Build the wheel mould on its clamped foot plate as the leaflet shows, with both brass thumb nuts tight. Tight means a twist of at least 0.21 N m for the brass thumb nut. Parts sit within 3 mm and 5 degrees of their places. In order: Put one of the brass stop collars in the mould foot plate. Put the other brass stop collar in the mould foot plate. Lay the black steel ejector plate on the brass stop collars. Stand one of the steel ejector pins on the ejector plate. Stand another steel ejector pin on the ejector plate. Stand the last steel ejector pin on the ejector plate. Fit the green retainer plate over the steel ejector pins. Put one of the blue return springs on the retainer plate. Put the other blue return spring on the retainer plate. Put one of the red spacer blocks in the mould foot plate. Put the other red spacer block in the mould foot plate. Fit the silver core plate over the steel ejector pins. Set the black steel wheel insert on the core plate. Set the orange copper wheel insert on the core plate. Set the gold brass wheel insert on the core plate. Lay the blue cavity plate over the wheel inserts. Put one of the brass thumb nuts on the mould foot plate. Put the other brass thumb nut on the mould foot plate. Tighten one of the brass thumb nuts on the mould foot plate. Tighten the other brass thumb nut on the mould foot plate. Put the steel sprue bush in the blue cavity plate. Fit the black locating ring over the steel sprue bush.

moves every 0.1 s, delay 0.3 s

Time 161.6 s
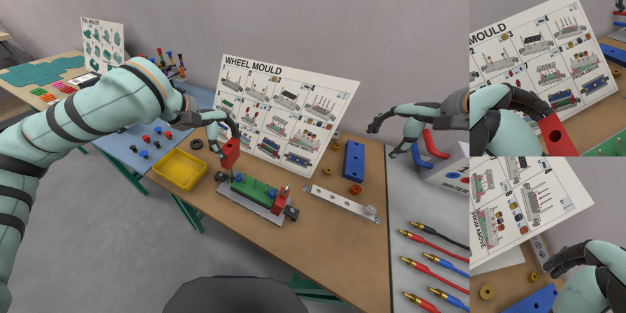C550 R585563312499600500501500600065t512501604i520578605m505578605e631524229 L497569312537590478450499414049t512492605i520431605m506430606e400555289 E501539

L500522499
L499521499
L499521499e500521494
L499521499
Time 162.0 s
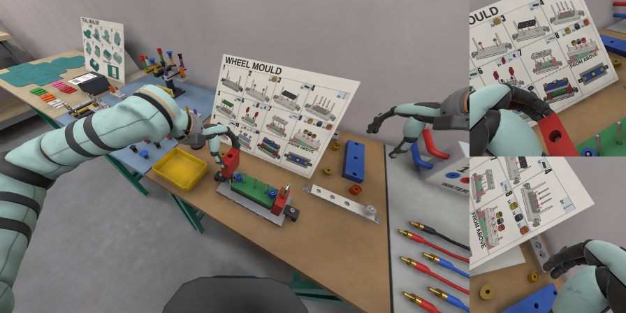C550 R585562312499600500501500600065t512501604i520578605m505578605e631524229 L497578312537590478450499414049t512493605i520431605m506430606e400561288 E501539

L499519499
L499516499
L499512499
L499509499
